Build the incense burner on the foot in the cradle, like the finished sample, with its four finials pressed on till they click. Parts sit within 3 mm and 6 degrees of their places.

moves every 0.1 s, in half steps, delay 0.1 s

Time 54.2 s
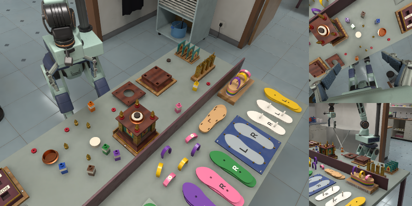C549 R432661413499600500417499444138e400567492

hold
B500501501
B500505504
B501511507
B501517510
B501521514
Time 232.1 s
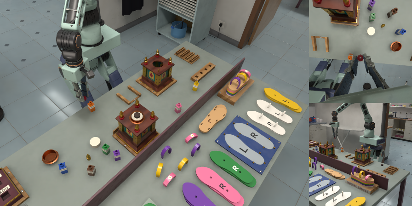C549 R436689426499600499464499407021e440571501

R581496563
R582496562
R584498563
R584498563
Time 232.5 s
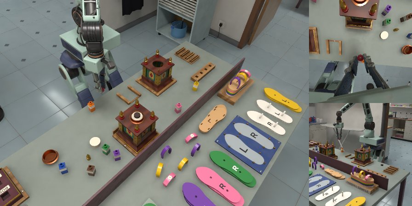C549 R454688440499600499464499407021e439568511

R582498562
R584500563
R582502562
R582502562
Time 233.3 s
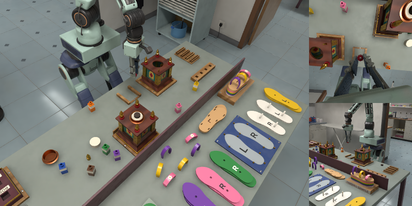C549 R491689468499600499464499407021e443567521

R582504562
R582506562
R579504558
R572506555
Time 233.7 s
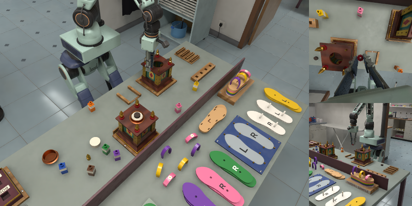C549 R508689481499600499464499407021e451569524

R554508542
R537508527
R518504513
R504502505
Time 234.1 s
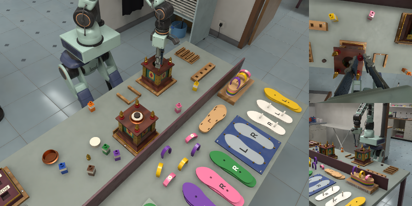C549 R517691488500600499464499407021e456571526

hold
hold
hold
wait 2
R498514499
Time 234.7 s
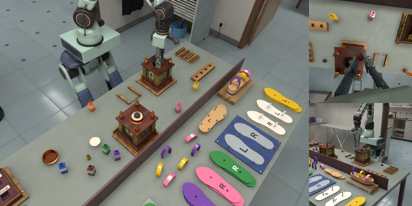C549 R517691488500600499464499407021e455571526

R498530499
R499532497
R499524497
R500512500
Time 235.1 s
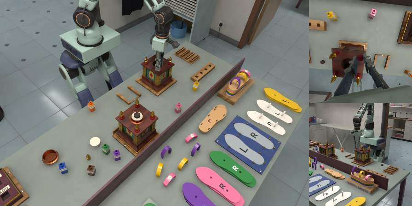C549 R517697487500600499464499407021e459573525

hold
R500500500
hold
R500502500
R500512500
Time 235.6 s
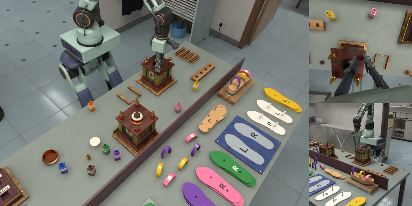C549 R517698488500600499464499407021e459573525

R500522500
R500516500
hold
R500500500
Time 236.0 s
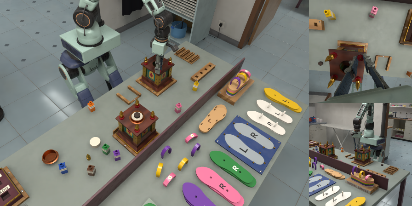C549 R517701488500600499464499407021e461574524

hold
R500500500500500500513
hold
hold
hold
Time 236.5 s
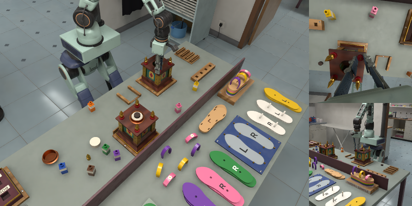C549 R517701488500600499464499407032e461574524

hold
hold
R500480500
R496456495500500500540
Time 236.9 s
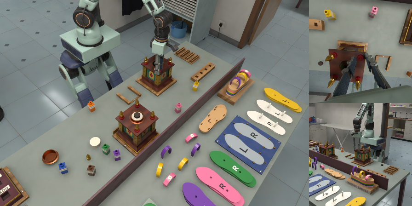C549 R517699488500600499464499407034e460573525

R479442480
R462440463502502501500
R443454444502504501500
R431472432500504500500
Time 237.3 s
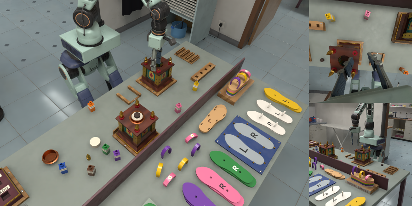C549 R509687480500600500462500407068e450569524

R424486428500504500500
R423494427499504502500
R422500424499504502500
R424506425499504502500e499502483
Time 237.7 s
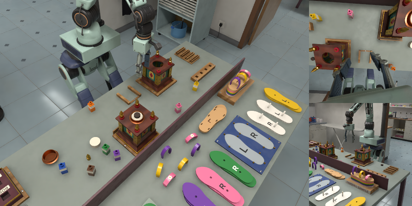C549 R492685464500600500460500408074e444568520

R422508424499506502500
R425510426500506500500
R424512425
R425514426499504502500
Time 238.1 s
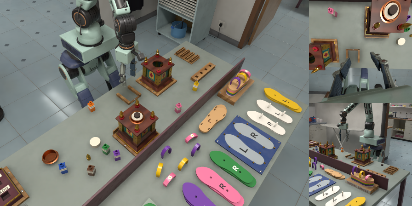C549 R475687447500600501456501410074e444569514

R425516426499506502500
R425516426
R424516425497504501500
R423518427497506501500
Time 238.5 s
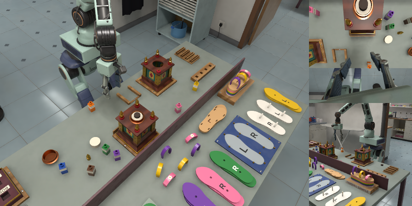C549 R458691431500600501453501412074e446572503

R424520428
R424520425499504502500e506530440
R424520425499504502500e504534437
R425522426497504501500
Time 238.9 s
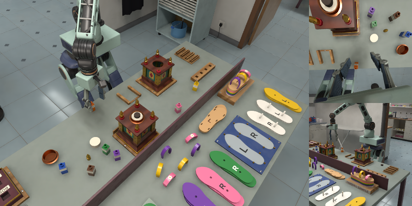C549 R441695415500600501451501413074e447579489

R424522428498506499500
R424522428
R427524427497504501500
R427528427497504501500
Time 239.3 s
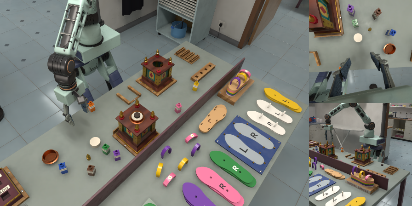C549 R425700399500600501447501415074e442588474

R424530428497504501500
R426532429497506501500e468560438
R428536430e465568439
R431544432499504502500
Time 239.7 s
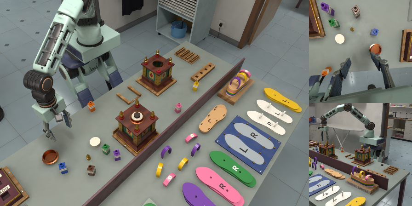C549 R408707384500600501445500417074e434602459

R438554441498504499500
R450562451498504499500
R468556469
R488544485
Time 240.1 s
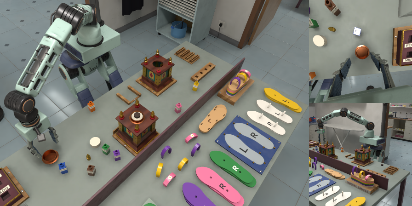C549 R397720373500600501443501418074e425618449

R498522496
hold
hold
R502500501
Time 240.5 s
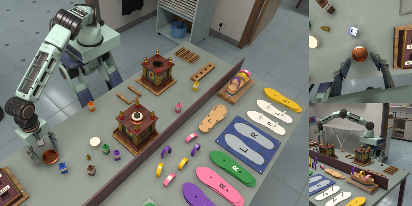C549 R397723373500600500443500418074e425619449

hold
hold
hold
R502518501
R503534502
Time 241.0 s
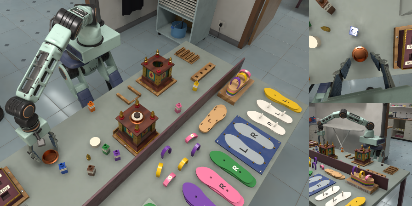C549 R397723373500600500443500418074e425620449

R503538502
R502532501
hold
R500506500
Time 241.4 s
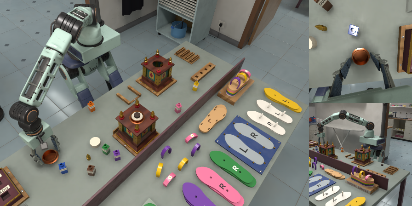C549 R398731373500600501443500418074e425623447

hold
R500500500500500500460
R500498500500500500460
R500498500500500500460
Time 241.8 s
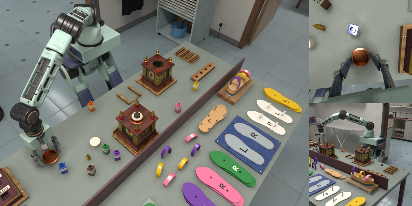C549 R398731373500600500443500418067e425623447

R500500500500500500460
R501500498500500500490
R501500498500500500490
R500500500500500500490
